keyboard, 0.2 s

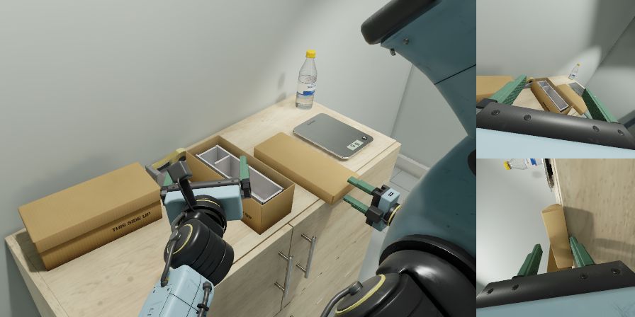R 327 755 849, -69 0 72, 0 100 -1, 55. L -40 453 561, 0 11 99, 99 -15 1, 110. Camera 782, 1 61 79, 100 -2 0

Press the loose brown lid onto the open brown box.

R> a2 f4 w2
